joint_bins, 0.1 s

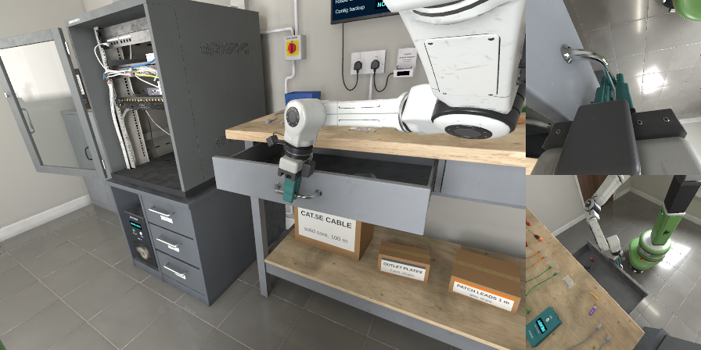R joints -26 58 -93 84 -117 73 -23, 407 492 49, -15 15 -98, -71 -71 0, 12. Torso joints 458. Camera 224 -163 386, 16 92 -37, 98 -20 -8

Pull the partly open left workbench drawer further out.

129 128 128 130 127 128 129 1 128
